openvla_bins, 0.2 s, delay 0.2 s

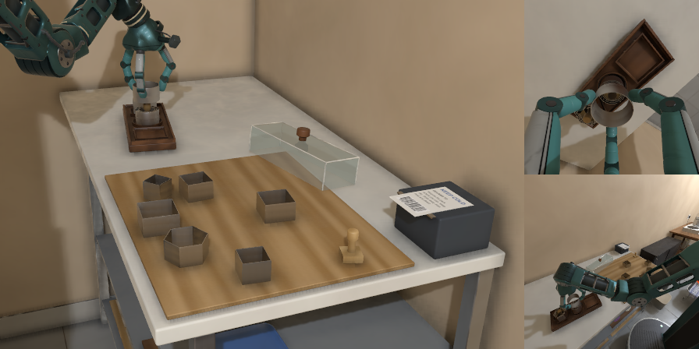R -271 -205 1514, -2 91 41, -89 17 -43, 57, tips 0 -36 152, 32 19 152, -32 18 152. Camera 541, 2 -91 -40

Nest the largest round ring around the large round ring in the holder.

128 139 133 128 128 128 72 128 128 128 128 128 128 128 128 128
